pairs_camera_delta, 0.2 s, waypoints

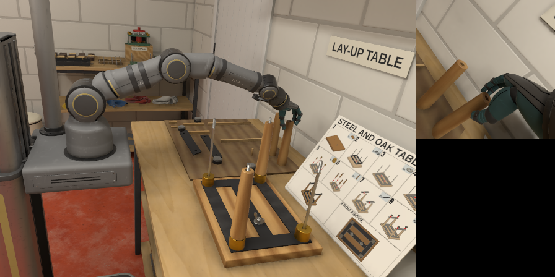R 301 -53 1169, 14 84 52, 84 -37 38, 42, tips 13 12 105, 20 67 105, 5 67 105. Base. Camera 571, 9 -91 -40

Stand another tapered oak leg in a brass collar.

position x=-1 y=+7 z=+2 grip=+1 thumb thumb_x=+0 thumb_y=+0 thumb_z=+0 index index_x=+0 index_y=+0 index_z=+0 middle middle_x=+0 middle_y=+0 middle_z=+0 | base forward=+0 left=+0 turn_left=+0.0
